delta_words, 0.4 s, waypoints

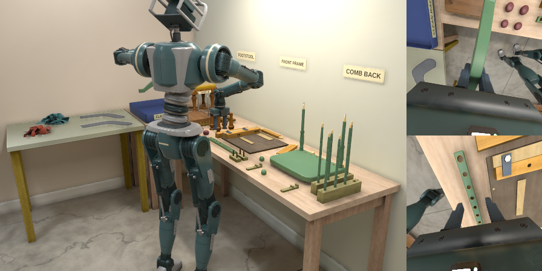R 83 657 2150, -1 100 -2, 91 1 42, 50. L -294 420 2457, 1 100 0, 37 0 -93, 19. Base. Camera 765, -1 31 95, 100 3 0

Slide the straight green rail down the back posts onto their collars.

R right 2 down 8 near 8 ccw 1 close 6 L right 0 tipaway 0 close 19 B500500500
